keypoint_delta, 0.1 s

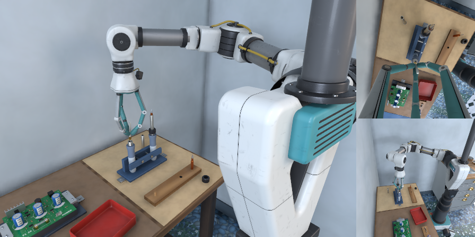R -159 391 701, -1 100 0, 59 1 -81, 1, tips 0 -7 199, 7 5 199, -4 2 199. Base. Camera 564, 0 44 90, 100 -1 0

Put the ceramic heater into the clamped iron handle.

R500501501503499495498499502t500506498i493495497m505497498 B500500500
